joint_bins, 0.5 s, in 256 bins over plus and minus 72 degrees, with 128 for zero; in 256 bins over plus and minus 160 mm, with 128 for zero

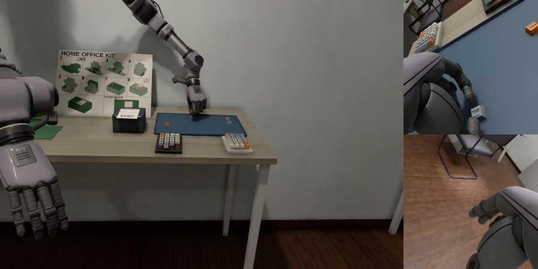R joints 22 -13 63 -16 -49 8, 611 -158 93, 0 0 -100, 100 0 0, 96, tips 15 -12 123, 26 105 124, 5 106 125, -16 106 122, -40 102 103. L joints -27 57 59 128 -41 -96, 197 622 17, 0 0 -100, -91 42 0, 11, tips 15 -28 109, 23 -65 110, 5 -43 74, -11 -40 66, -27 -38 60. Torso joints 612. Base. Camera 1139 -298 460, -64 67 -38, 70 71 6

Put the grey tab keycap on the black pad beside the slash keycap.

128 128 128 128 128 128 255 128 128 128 128 128 128 128 128 128 128 128 128 128 128 128 133 124 122 124 125 126 6 128 122 128 127 133 128 128 128 128 128 128 128 128 128 128 128 128 128 128
